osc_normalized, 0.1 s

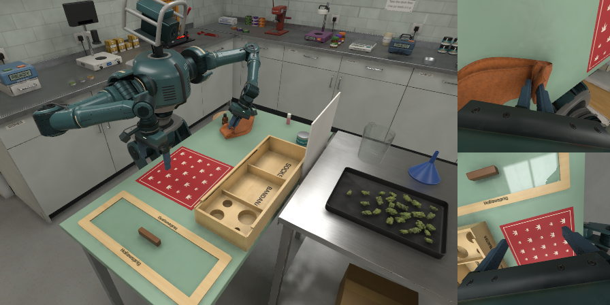R 338 -355 173, 0 0 -100, -100 -1 0, 110. L 303 172 38, -27 -42 -87, -46 -73 50, 12. Base. Camera 982 -828 763, -46 66 -59, 82 57 0

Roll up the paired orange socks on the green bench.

[0.000, 0.000, 0.000, 0.000, 0.000, 0.000, -1.00, 0.012, 0.017, 0.034, 0.061, -0.045, -0.007, 0.15, 0.000, 0.000, 0.000]
